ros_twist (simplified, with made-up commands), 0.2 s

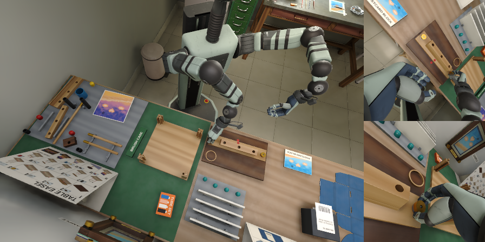R 463 -113 44, 0 0 -100, 48 -88 0, 19, tips 11 22 104, 20 54 105, 6 54 105, -8 34 49. L 474 141 244, -32 -91 -27, -39 -14 91, 20, tips 12 -23 105, 18 -55 105, 3 -55 105, -10 -56 102. Base. Camera 687 -414 962, -38 17 -91, 34 94 3

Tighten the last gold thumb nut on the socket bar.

right_twist: {linear: {x: 0.001, y: 0.001, z: 0.000}, angular: {x: 0.00, y: 0.01, z: -0.30}}
right_gripper: {position: 0.020}
right_thumb: {thumb_x: -0.008, thumb_y: -0.029, thumb_z: 0.005}
right_index: {index_x: 0.002, index_y: 0.018, index_z: 0.003}
right_middle: {middle_x: 0.000, middle_y: 0.013, middle_z: 0.003}
right_ring: {ring_x: 0.000, ring_y: 0.000, ring_z: 0.000}
left_twist: {linear: {x: 0.002, y: -0.001, z: -0.001}, angular: {x: 0.00, y: 0.00, z: 0.00}}
left_gripper: {position: 0.019}
left_thumb: {thumb_x: 0.000, thumb_y: 0.000, thumb_z: 0.000}
left_index: {index_x: 0.000, index_y: 0.000, index_z: 0.000}
left_middle: {middle_x: 0.000, middle_y: 0.000, middle_z: 0.000}
left_ring: {ring_x: 0.000, ring_y: 0.000, ring_z: 0.000}
cmd_vel: {linear: {x: 0.000, y: 0.000}, angular: {z: 0.00}}
